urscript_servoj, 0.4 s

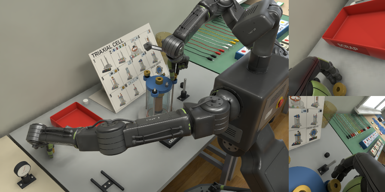R joints 127 -5 -104 100 114 -106 159, 349 16 226, -2 -2 -100, 40 -92 1, 30, tips 14 24 124, 23 69 125, 7 69 125, -10 41 58, -22 41 53. L joints 84 59 -109 43 142 -51 -66, 561 525 15, 0 -1 -100, -87 50 0, 38, tips 15 -20 124, 24 -73 125, 6 -73 125, -10 -40 66, -22 -39 59. Torso joints 364. Base. Camera -288 909 965, 53 -59 -62, -74 -67 1
servoj([2.2243, -0.0824, -1.8166, 1.7387, 1.9935, -1.8483, 2.7802]) # right
rq_move(175) # right
set_thumb([0.014, 0.024, 0.124]) # right
set_index([0.023, 0.069, 0.125]) # right
set_middle([0.007, 0.069, 0.125]) # right
set_ring([-0.010, 0.041, 0.058]) # right
set_little([-0.022, 0.041, 0.053]) # right
servoj([1.4737, 1.0335, -1.9023, 0.7480, 2.4700, -0.8937, -1.1482]) # left
rq_move(154) # left
set_thumb([0.015, -0.020, 0.124]) # left
set_index([0.024, -0.073, 0.125]) # left
set_middle([0.006, -0.073, 0.125]) # left
set_ring([-0.010, -0.040, 0.066]) # left
set_little([-0.022, -0.039, 0.059]) # left
set_torso([0.364])
set_base([0.000, 0.000, 0.0000])

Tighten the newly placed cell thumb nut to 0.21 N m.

servoj([2.1976, 0.0908, -1.7178, 2.0295, 1.6527, -1.6841, 2.2834]) # right
set_thumb([0.015, 0.024, 0.124]) # right
set_middle([0.006, 0.070, 0.125]) # right
set_ring([-0.010, 0.040, 0.065]) # right
set_little([-0.021, 0.040, 0.057]) # right
servoj([1.4704, 1.0321, -1.9010, 0.7445, 2.4722, -0.8939, -1.1512]) # left
rq_move(153) # left
set_ring([-0.010, -0.040, 0.065]) # left
set_little([-0.021, -0.039, 0.059]) # left
set_torso([0.366])
set_base([0.000, 0.000, 0.0001])
